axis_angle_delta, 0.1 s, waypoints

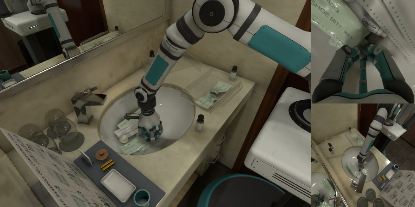R 563 155 671, -10 6 -99, -33 -95 -2, 23, tips 0 -18 148, 18 -6 147, 11 16 147, -12 16 147, -18 -6 147. Base. Camera 149 565 1416, 50 -54 -68, -76 -65 -4

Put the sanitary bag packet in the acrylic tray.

position: -0.1 0.0 -0.2; rotation: 0.89 -0.46 -0.09 0.5; gripper: 1.5; thumb: 0.0 0.5 -0.2; index: -0.5 0.2 -0.1; middle: -0.2 -0.4 -0.1; ring: 0.2 -0.4 -0.1; little: 0.2 0.1 0.0
base: 0.0 0.0 0.0
